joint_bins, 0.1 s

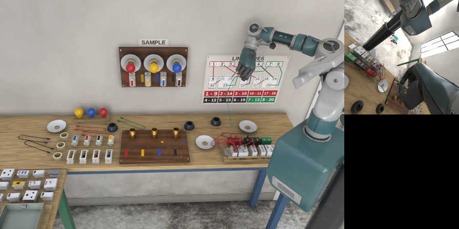R joints 124 50 -125 73 -27 96 51, 526 -242 1184, 21 26 -94, -77 64 0, 0, tips 17 39 107, 19 53 109, 7 46 62, -10 43 55, -23 42 50. Torso joints 752. Base. Camera -182 772 1916, 59 -51 -63, -63 -78 3

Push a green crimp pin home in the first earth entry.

121 150 129 148 125 94 122 0 128 128 128 128 128 128 128 128 128 128 128 128 128 128 128 128 128 128 128
